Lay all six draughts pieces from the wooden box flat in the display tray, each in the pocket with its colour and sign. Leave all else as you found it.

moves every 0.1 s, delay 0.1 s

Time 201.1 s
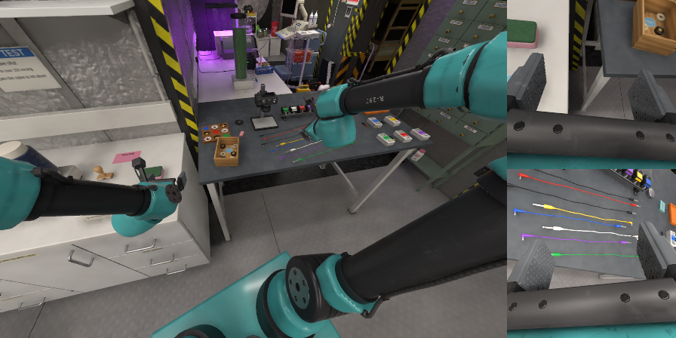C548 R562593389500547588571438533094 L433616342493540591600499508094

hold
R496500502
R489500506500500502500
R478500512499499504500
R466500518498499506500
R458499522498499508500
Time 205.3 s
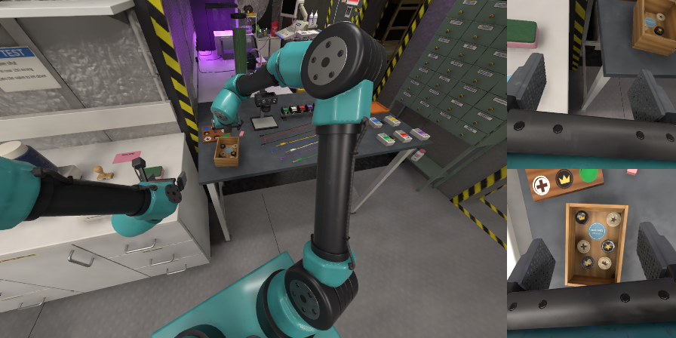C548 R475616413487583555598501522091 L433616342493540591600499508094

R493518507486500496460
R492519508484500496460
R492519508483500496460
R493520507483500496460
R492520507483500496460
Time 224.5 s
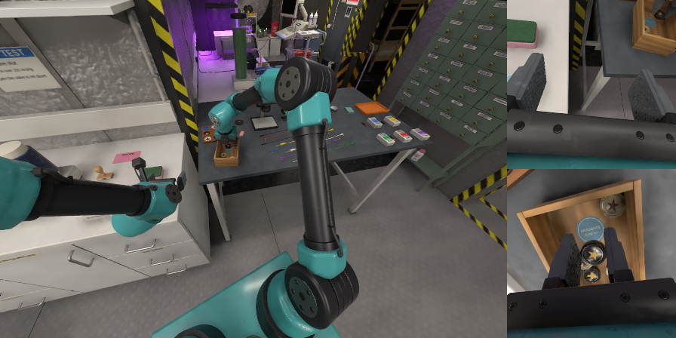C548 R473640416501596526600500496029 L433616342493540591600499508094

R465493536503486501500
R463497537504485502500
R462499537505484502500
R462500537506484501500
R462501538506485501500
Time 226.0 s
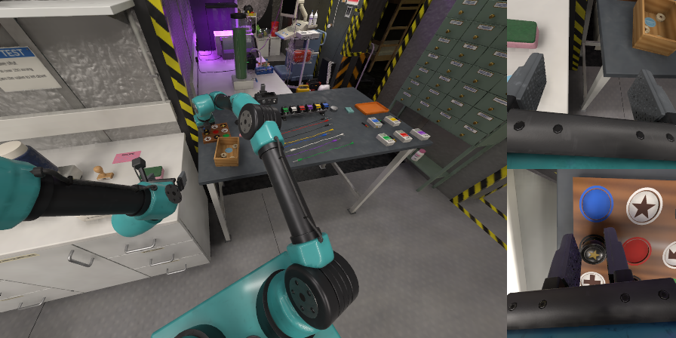C548 R437645452481591536588500547029 L433616342493540591600499508094

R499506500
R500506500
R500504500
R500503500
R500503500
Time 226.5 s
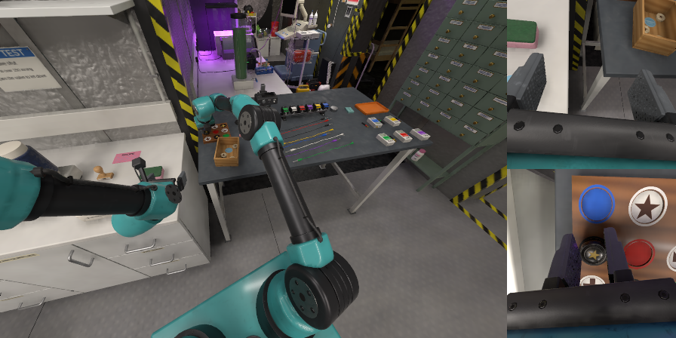C548 R437648452481591536588500547029 L433616342493540591600499508094

hold
hold
hold
hold
R500500500500500500510
R500500500500500500509
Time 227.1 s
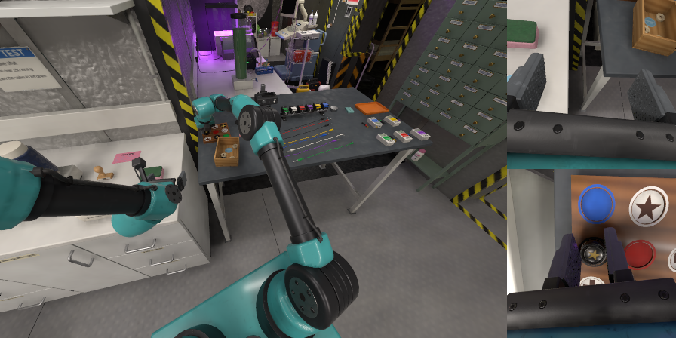C548 R437648452481591536588500547029 L433616342493540591600499508094

hold
hold
hold
hold
R500492500
R501483499498502500462
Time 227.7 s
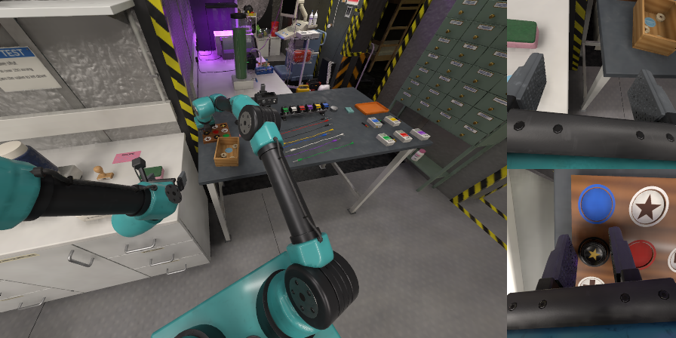C548 R437648452481591536588500547038 L433616342493540591600499508094

R508472495496505500500
R516469489493507499500
R528476480490510499500
R537490472488512498500
R544497469488513498500
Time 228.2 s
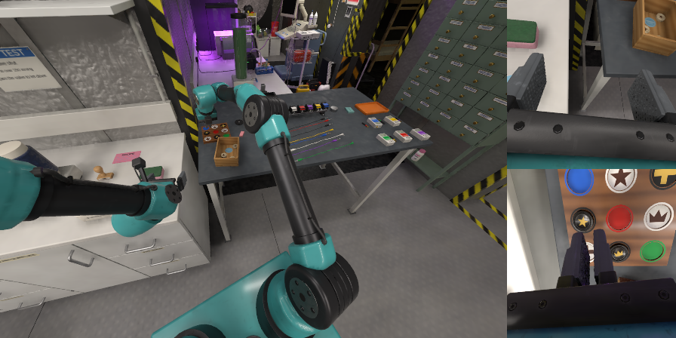C548 R446636445486595527594504535005 L433616342493540591600499508094

R544501468487513497500
R545503467487514496500
R544503467488513496500
R544502467489512496500
R541503469491511496500
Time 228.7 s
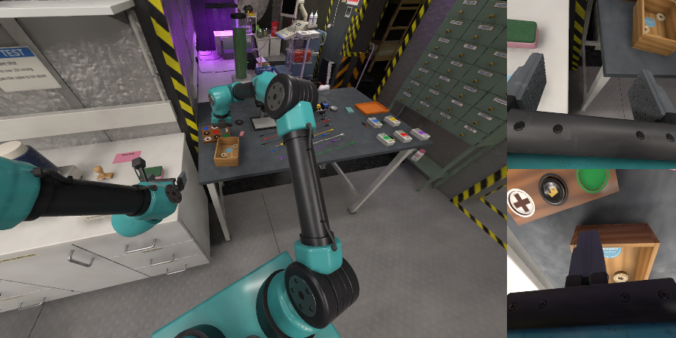C548 R469636428496600508599503510000 L433616342493540591600499508094

R530504477494508497500
R519505486496504498500
R510503492497502499500
hold
hold
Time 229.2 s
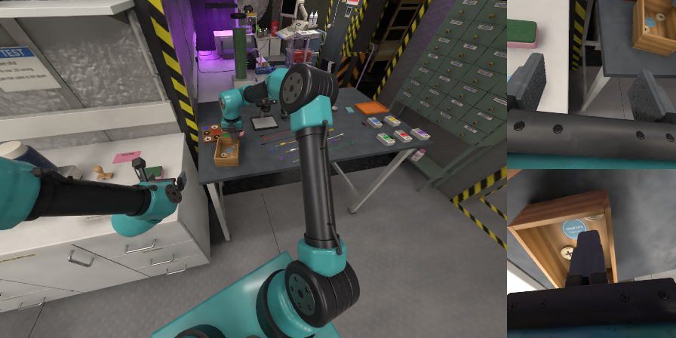C548 R481637419500600500600500500000 L433616342493540591600499508094

hold
R500511500
R500522500
R500530500
R500529500
R500522500
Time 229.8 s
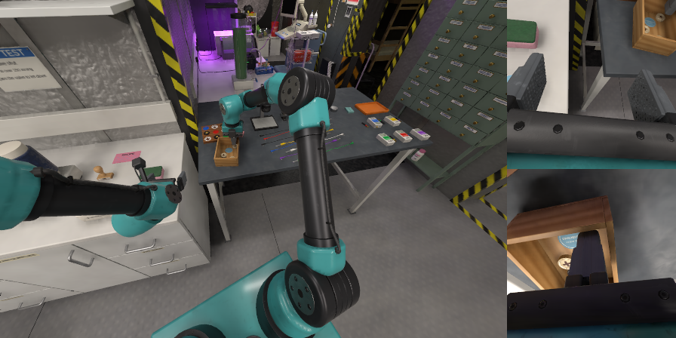C548 R481645419500600500600500500000 L433616342493540591600499508094

R499510500
R500503500
hold
hold
R499501499
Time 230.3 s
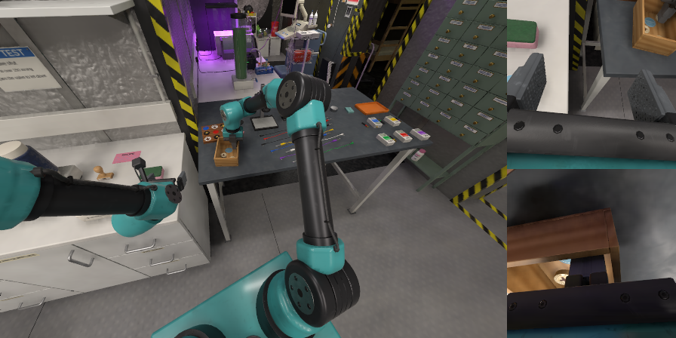C548 R481650419500600500600500500000 L433616342493540591600499508094

R498502498
R498502497
R497502497
R497502497
R497502497
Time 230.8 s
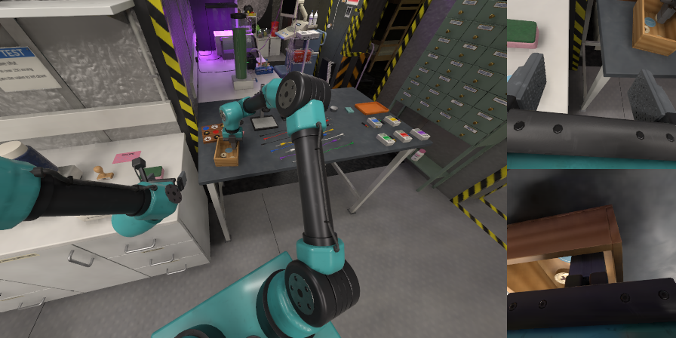C548 R480650418500600500600500500000 L433616342493540591600499508094

R497502496
R496502496
R497502497
R497502497
R497502497
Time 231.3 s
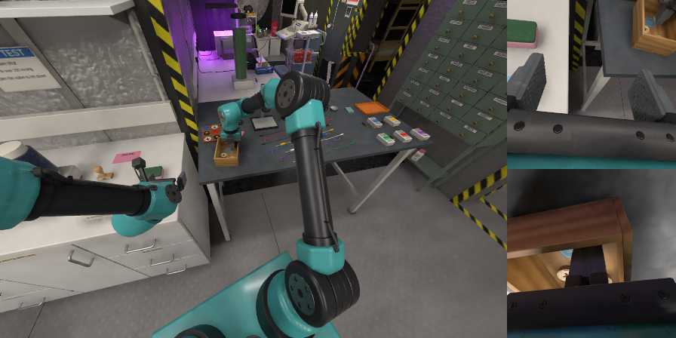C548 R479650417501600500600499500000 L433616342493540591600499508094

R497502497
R497502497
R497502497
R497502497
R497502496
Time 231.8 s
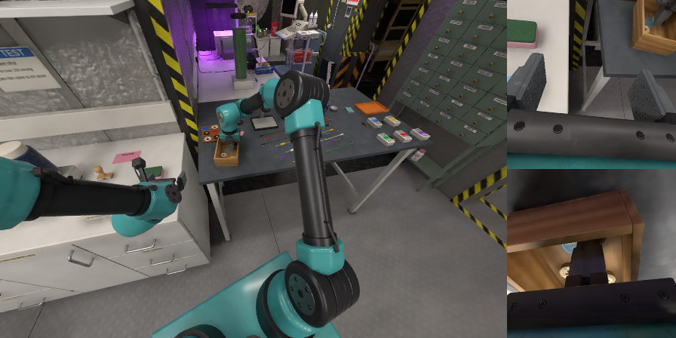C548 R477650416500600500600500500000 L433616342493540591600499508094

R497502496
R497502497
R497502497
R497502496
R497502496
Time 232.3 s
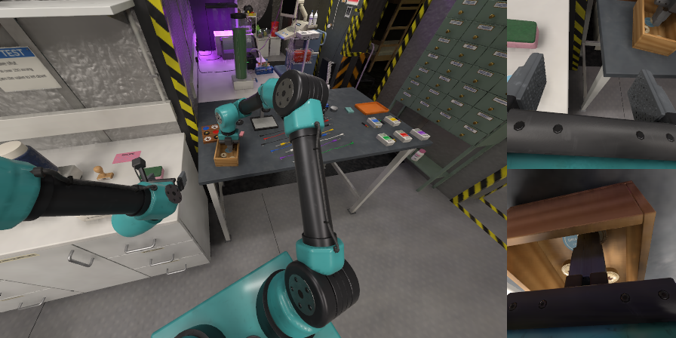C548 R476650414500600500600500500000 L433616342493540591600499508094

R497502497
R497502497
hold
R499502498
hold
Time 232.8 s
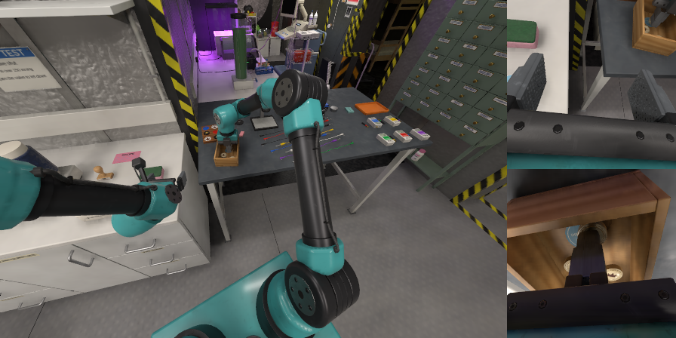C548 R475650413501600500600499500000 L433616342493540591600499508094

hold
hold
R500497502503500500500
R500492505507500501538
R501490510512500501500
R502492513516500500500
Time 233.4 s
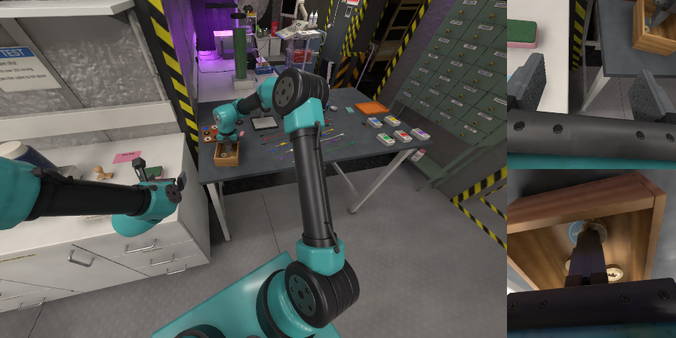C548 R475649414500600505600500500002 L433616342493540591600499508094

R502494512514500500500
R501496509510500500500
R501498505505500500500
hold
hold
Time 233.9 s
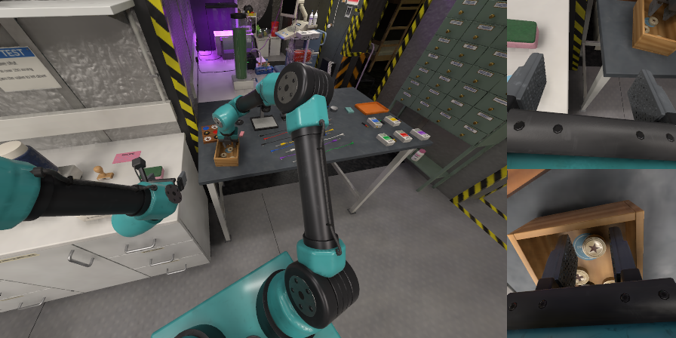C548 R476646419500597526600500500038 L433616342493540591600499508094

hold
R500505500
R499509499
R499511499
R500508500501500500500
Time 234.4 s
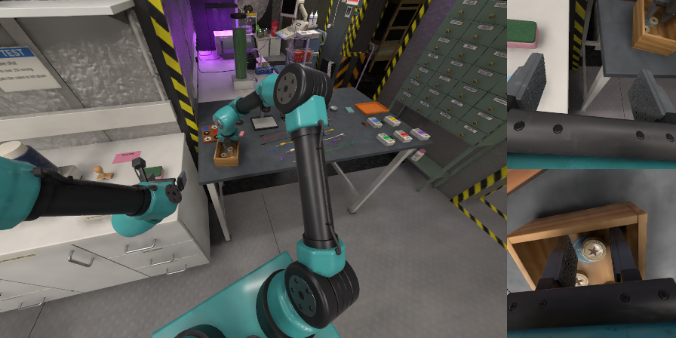C548 R476649419500597526600500500038 L433616342493540591600499508094

R500505500
hold
hold
R500500500500500500487
hold
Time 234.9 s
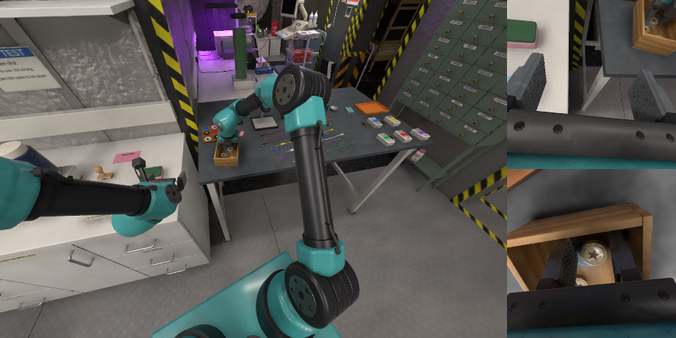C548 R475650419500596526600500500037 L433616342493540591600499508094

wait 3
R500500500500500500495
hold
hold
R500492500
R500482500
R500469500500499500500
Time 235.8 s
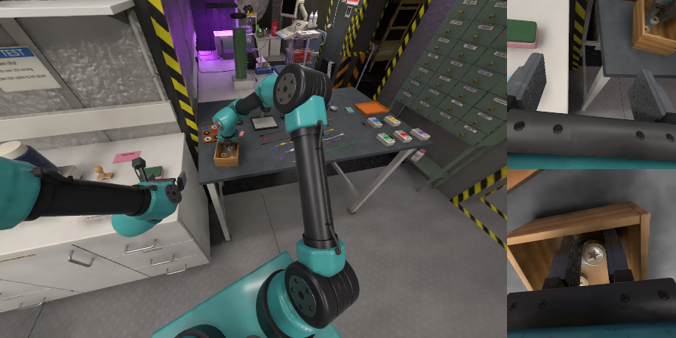C548 R476648419500596526600500500029 L433616342493540591600499508094

R499462502500497500500
R495469509501496500500
R489483519502495500500
R481495531502493501500
R475501541503491501500
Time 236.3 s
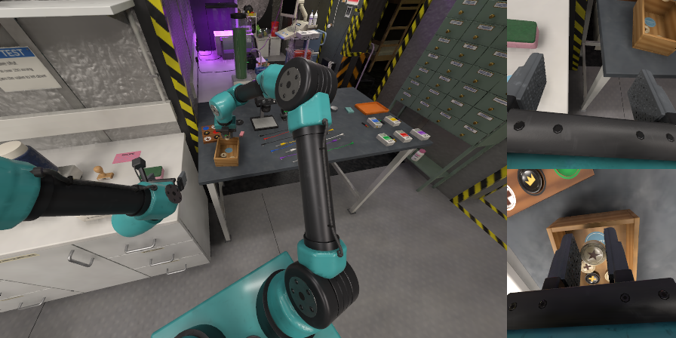C548 R472634425498596528600500507029 L433616342493540591600499508094

R473505545504490501500
R472505547505490501500
R473505547505490501500
R473504546505489501500
R474504544505490501500
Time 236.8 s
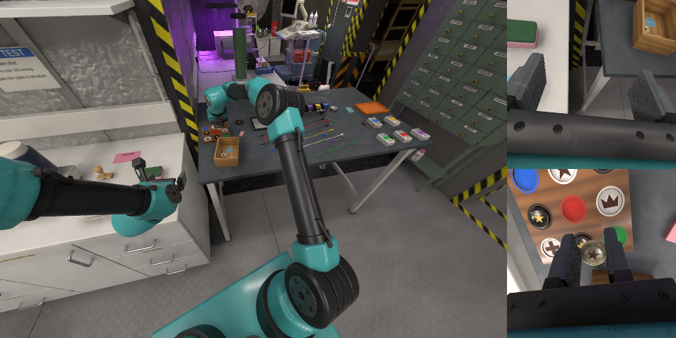C548 R456636451489594533596501528029 L433616342493540591600499508094

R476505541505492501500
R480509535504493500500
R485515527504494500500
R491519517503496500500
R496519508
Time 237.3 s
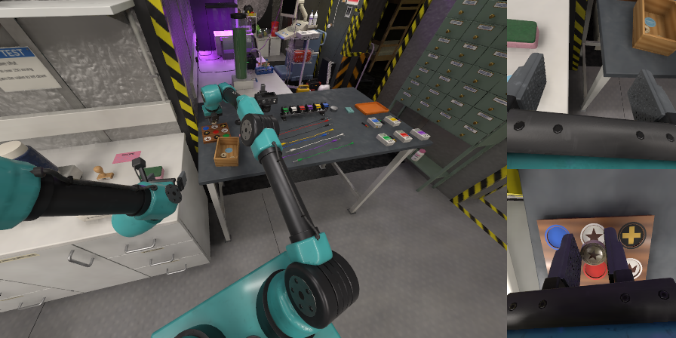C548 R447641467484592537592500540029 L433616342493540591600499508094

R499514502501499500500
hold
hold
hold
R499504499
R499507499
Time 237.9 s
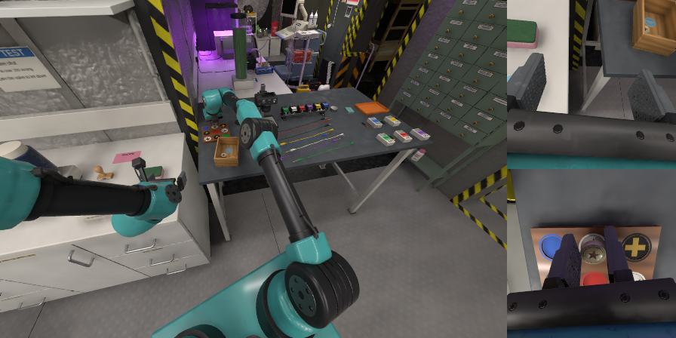C548 R446646468484591538591499541029 L433616342493540591600499508094

R499507500
R500505500
R500504500
R500503501
hold
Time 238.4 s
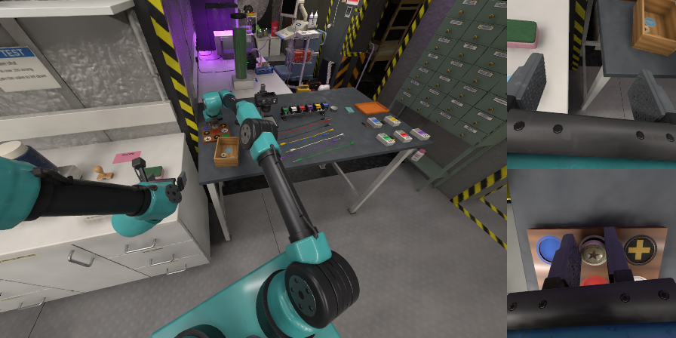C548 R446648468484591538591499541029 L433616342493540591600499508094

hold
hold
R500500500500500500510
R500500500500500500509
hold
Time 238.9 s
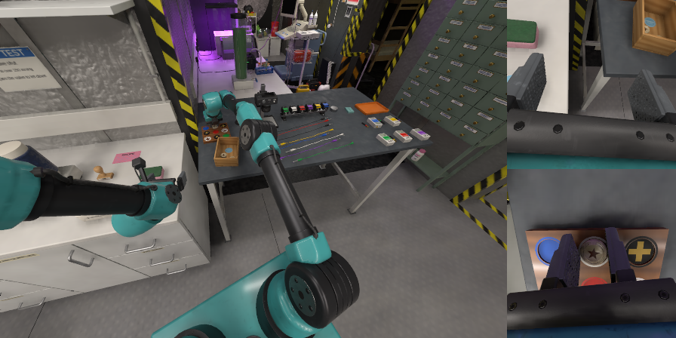C548 R446649468484591537591500541036 L433616342493540591600499508094

hold
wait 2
R500492500
R501483499499500500462
R503472492497501499500
R505467483494501498500
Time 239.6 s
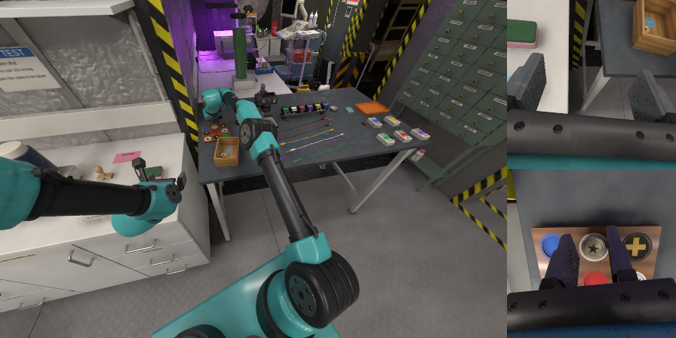C548 R446644467484592536591500541029 L433616342493540591600499508094

R509475472493501498500
R514488463493501498500
R516496455492501497500
R516500451491501496500
R517502449490502496500
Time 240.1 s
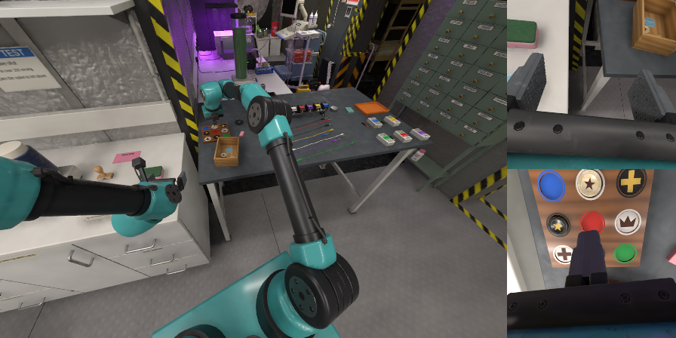C548 R452635449489596525592500539000 L433616342493540591600499508094

R517502449489502496500
R518502449490501496500
R518502449490501496500
R517502450491502497500
R517503451492502497500
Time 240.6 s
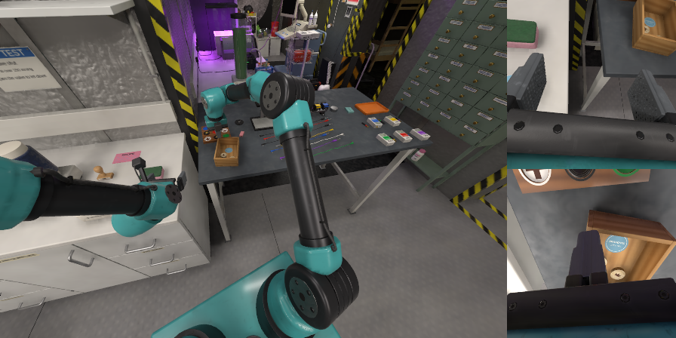C548 R462636421497600508593500536000 L433616342493540591600499508094

R514503461494501498500
R509504474495500498500
R504504487497500499500
R501502495
R501500499
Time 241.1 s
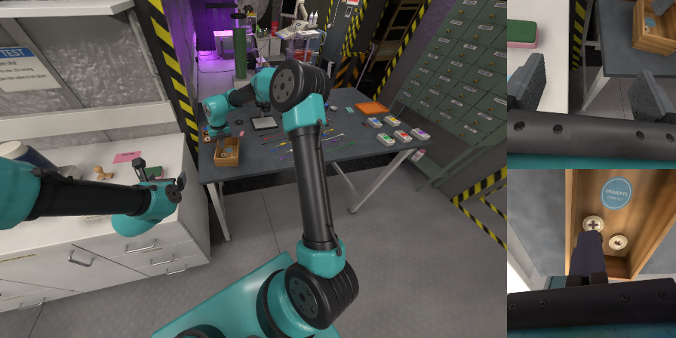C548 R467637406500600500594500534000 L433616342493540591600499508094

hold
R500500500
R500507499
R500517499
R500527499
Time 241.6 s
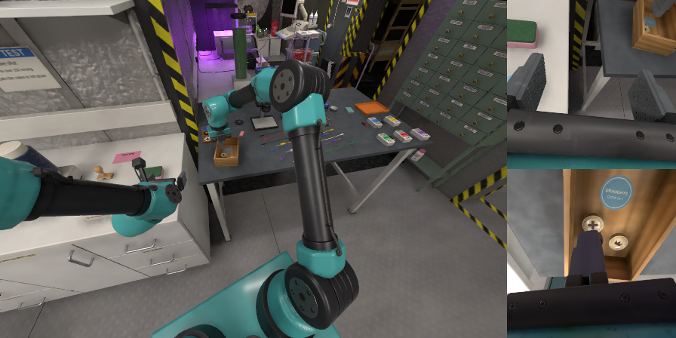C548 R467639406500600500594500534000 L433616342493540591600499508094

R500531500
R500524500
R500513500
R500504500
hold
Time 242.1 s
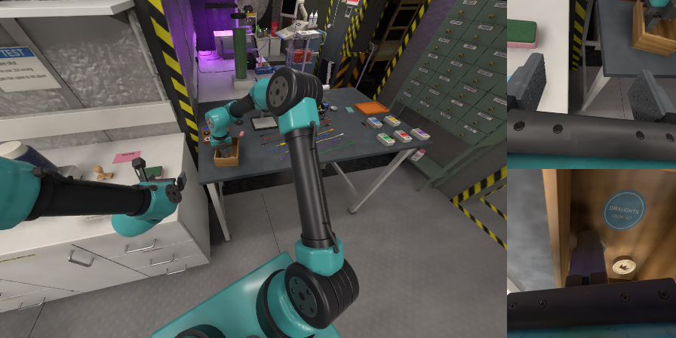C548 R467650406500600500594500534000 L433616342493540591600499508094

R500501500
hold
hold
R501501500
R502501501
R504501501
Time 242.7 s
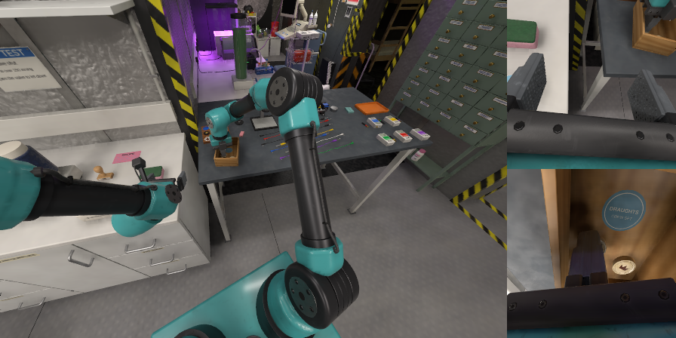C548 R467650406500600500594500534000 L433616342493540591600499508094

R504501501
R504501501
R504501501
R504501501
R504501501
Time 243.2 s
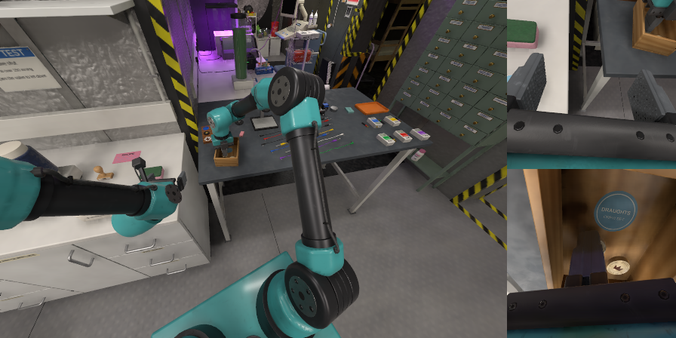C548 R469650406500600500594500534000 L433616342493540591600499508094

hold
hold
hold
R501495500
R501487500500501500538
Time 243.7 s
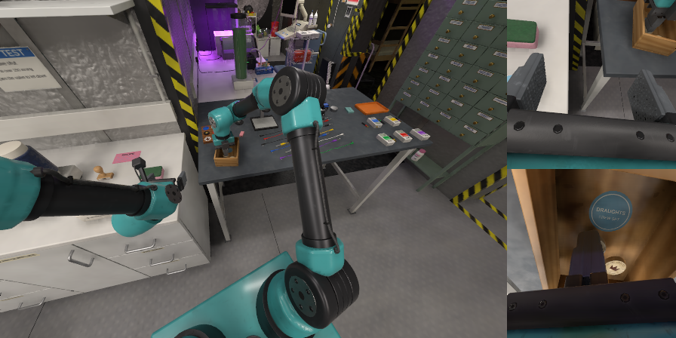C548 R470650406500600500594500534000 L433616342493540591600499508094

R500477500502502500500
R500473501505504501500
R500476501509507502500
R501482501512509503500
R500486501512509503500
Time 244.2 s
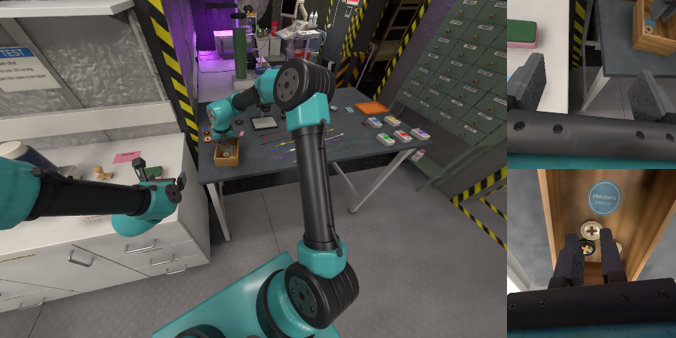C548 R471640407499600508596499528025 L433616342493540591600499508094

R500489502511509503500
R499495502508507503500
R499499502505504502500
hold
hold
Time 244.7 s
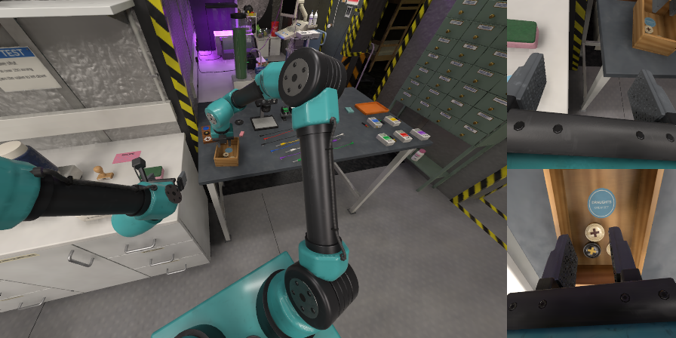C548 R470635408496597525599500515038 L433616342493540591600499508094

R500501500
hold
hold
hold
R500509501500501500500
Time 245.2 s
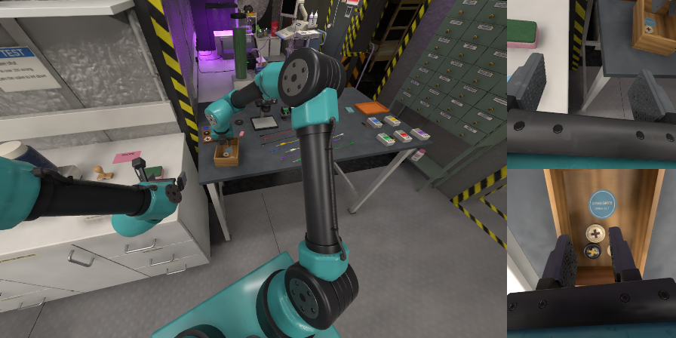C548 R470636408496597526599500514038 L433616342493540591600499508094

R500519501
R500528501
R500530500
R500526500
R500514500
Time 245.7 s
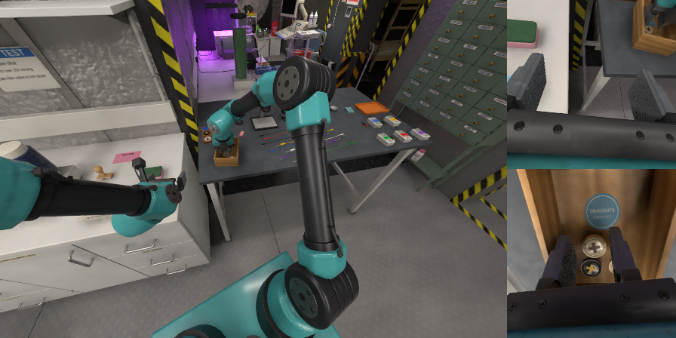C548 R470649408496597526599500514038 L433616342493540591600499508094

R500506500
hold
hold
R500500500500500500487
hold
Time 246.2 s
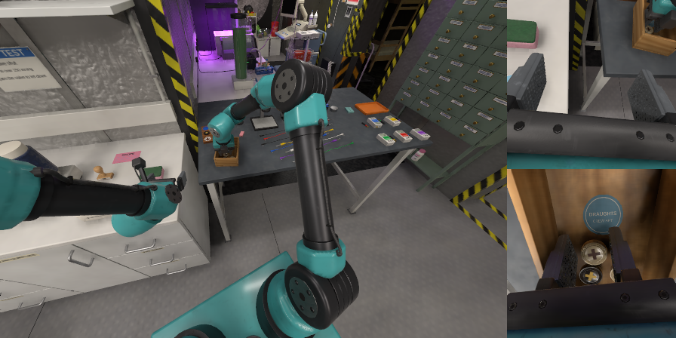C548 R470650408496597526599500514038 L433616342493540591600499508094

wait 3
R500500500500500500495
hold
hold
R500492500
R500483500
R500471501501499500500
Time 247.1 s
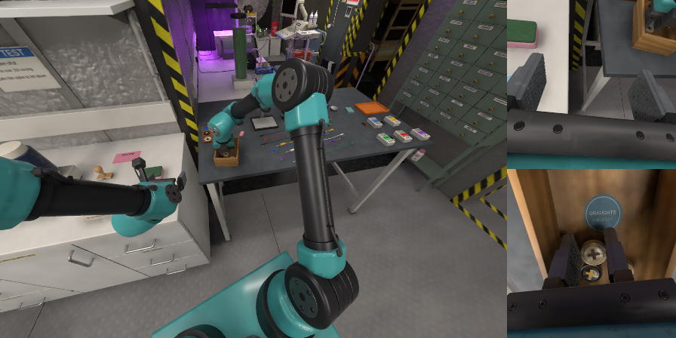C548 R470647408496597526599500514029 L433616342493540591600499508094

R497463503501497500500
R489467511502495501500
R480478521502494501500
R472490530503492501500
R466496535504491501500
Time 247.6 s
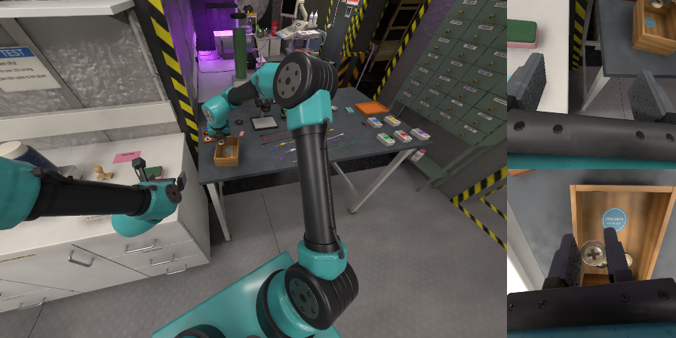C548 R464633415493596528598501521029 L433616342493540591600499508094

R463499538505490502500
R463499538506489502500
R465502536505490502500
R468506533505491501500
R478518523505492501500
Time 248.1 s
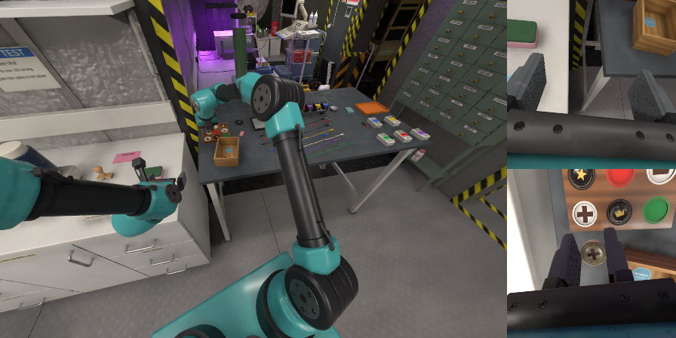C548 R445633434485593533592501539029 L433616342493540591600499508094

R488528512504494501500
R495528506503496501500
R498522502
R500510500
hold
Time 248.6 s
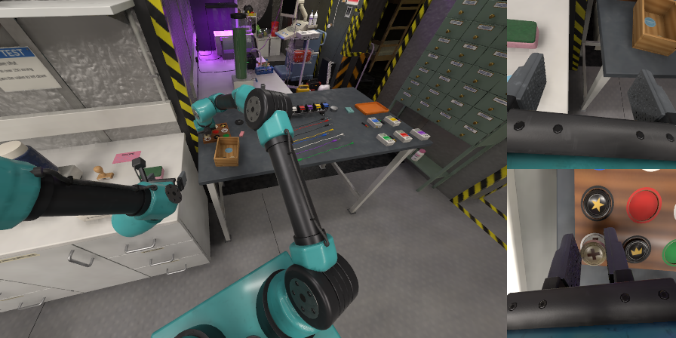C548 R440645439481591536588500547029 L433616342493540591600499508094

R500500500
hold
R500501500
R500505500
R500510501
R500510501
R501506500
